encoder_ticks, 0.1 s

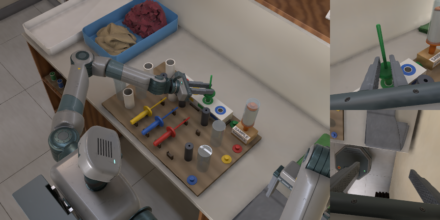R joints 5 133 22 93 -43 109 -162, 379 -468 478, 0 0 -100, 0 -100 0, 128. L joints 86 52 -94 115 -159 36 -109, 753 150 156, 82 -46 -34, -49 -87 0, 24. Torso joints 590. Base. Camera -145 -535 1461, 41 45 -80, 74 -67 0
2106,3560,2301,3109,1564,3284,209,128,3023,2635,978,3354,237,2456,811,24,590,0,0,2048

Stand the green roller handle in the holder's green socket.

2106,3561,2302,3106,1565,3286,208,128,3018,2636,988,3354,244,2459,801,31,589,0,0,2048
